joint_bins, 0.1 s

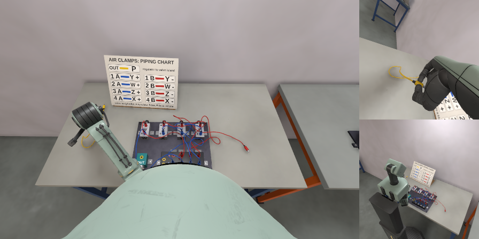R joints -43 18 118 -1 -95 -12, 488 385 175, 14 -5 -99, 62 78 5, 0, tips 24 41 128, 25 68 130, 8 54 76, -13 51 67. Torso joints 703. Base. Head 0 56. Camera 101 0 811, 56 0 -83, 0 -100 0

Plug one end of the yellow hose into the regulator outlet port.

135 129 113 138 139 123 0 128 128 128 128 128 128 128 128 128 128 128 128 128 128 128 128 128 128
